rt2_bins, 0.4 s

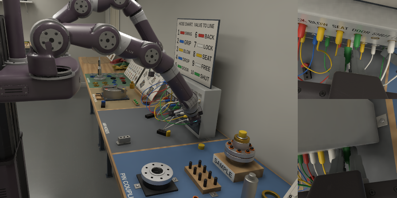R 679 -18 82, 49 50 -71, 0 -82 -58, 14. L 640 138 234, 57 0 -82, -1 -100 0, 14. Base. Camera 100 -973 550, 32 89 -31, 95 -32 4

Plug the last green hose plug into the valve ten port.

0 128 128 128 128 128 128 157 128 128 128 128 128 128 255 128 128 128
